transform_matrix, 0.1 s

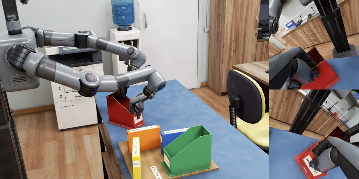R 571 -171 66, -3 3 -100, -82 57 4, 0, tips 18 40 123, 24 56 124, 6 50 124, -13 46 119. L 533 -43 138, -5 3 -100, 86 51 -2, 0, tips 17 -41 123, 24 -54 125, 6 -54 124, -13 -52 121. Base. Camera 217 -1538 765, 23 90 -36, 96 -27 -6
right matrix: -0.575 -0.818 -0.027 0.571 -0.818 0.574 0.028 -0.171 -0.008 0.038 -0.999 0.066; gripper: 0.000; thumb: 0.018 0.040 0.123; index: 0.024 0.056 0.124; middle: 0.006 0.050 0.124; ring: -0.013 0.046 0.119
left matrix: -0.509 0.860 -0.045 0.533 0.859 0.510 0.033 -0.043 0.051 -0.022 -0.998 0.138; gripper: 0.000; thumb: 0.017 -0.041 0.123; index: 0.024 -0.054 0.125; middle: 0.006 -0.054 0.124; ring: -0.013 -0.052 0.121
base: 0.000 0.000 0.000

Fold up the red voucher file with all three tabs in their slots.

right matrix: -0.567 -0.822 -0.057 0.573 -0.823 0.565 0.054 -0.172 -0.013 0.077 -0.997 0.053; thumb: 0.020 0.071 0.108; index: 0.022 0.036 0.115; middle: 0.006 0.044 0.120
left matrix: -0.514 0.855 -0.061 0.541 0.854 0.517 0.061 -0.049 0.083 -0.020 -0.996 0.123; thumb: 0.021 -0.069 0.108; index: 0.022 -0.035 0.116; middle: 0.006 -0.045 0.119; ring: -0.013 -0.047 0.119
